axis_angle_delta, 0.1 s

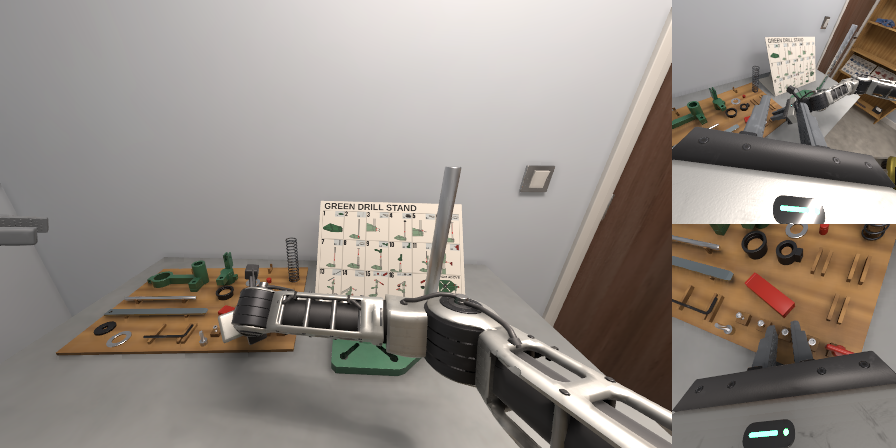R 552 160 47, 62 32 -71, 47 -89 0, 20. L 423 355 340, 55 -79 -26, -82 -57 0, 38. Base. Head -5 21. Camera 133 -8 447, 93 -8 -36, -8 -100 0

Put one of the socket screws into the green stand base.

right position: 0.4 0.2 -0.8; rotation: 0.53 -0.67 0.51 0.1
left position: 0.0 0.0 0.0
base: 0.0 0.0 0.0
head: 0.1 0.0
